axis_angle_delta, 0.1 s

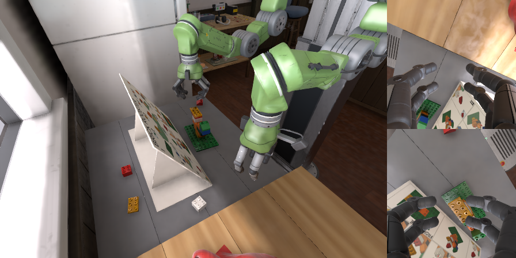R 520 -130 140, 0 0 -100, -75 66 0, 42, tips 18 -29 131, 18 29 131, -18 29 130, -18 -29 131. L 552 265 156, 0 0 -100, 93 36 0, 46, tips 18 31 147, 18 -31 146, -18 -31 146, -18 30 146. Base. Camera 820 471 559, -33 -67 -66, -87 48 -5

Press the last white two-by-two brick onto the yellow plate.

right position: 0.0 0.0 0.0; gripper: 4.2; thumb: 0.0 0.0 0.0; index: 0.0 0.0 0.0; middle: 0.0 0.0 0.0; ring: 0.0 0.0 -0.1
left position: 0.0 0.0 0.0; gripper: 4.6; thumb: 0.0 0.0 0.0; index: 0.0 0.0 0.0; middle: 0.0 0.0 0.0; ring: 0.0 0.0 0.0
base: 0.6 3.1 -5.2
